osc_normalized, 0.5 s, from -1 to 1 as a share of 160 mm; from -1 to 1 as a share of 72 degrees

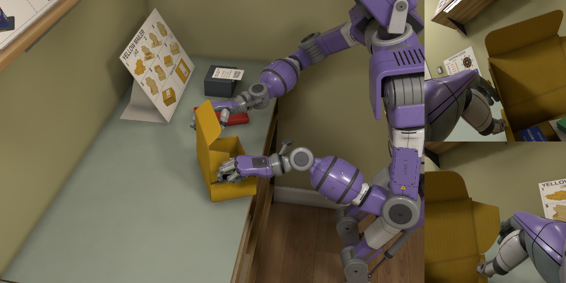R 590 -54 912, 43 68 -59, 88 -17 45, 58, tips 26 14 126, 22 94 127, 6 79 124, -10 41 64. L 502 178 917, 64 -12 -76, -75 -29 -59, 35, tips 16 -23 124, 24 -73 125, 6 -73 125, -10 -40 66. Base. Camera 419 1296 1921, 9 -79 -61, -100 -8 -4

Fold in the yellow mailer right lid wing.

[-0.045, 0.005, -0.008, -0.042, -0.033, -0.039, -0.34, -0.021, -0.159, 0.007, 0.009, 0.029, -0.016, 0.008, 0.087, 0.017, 0.000, 0.002, 0.020, 0.000, 0.000, 0.000, 0.000, 0.000, 0.000, -0.22, -0.007, 0.014, -0.003, 0.002, -0.007, -0.003, 0.000, 0.000, 0.000, 0.000, 0.000, 0.000, 0.000, 0.000, 0.000]
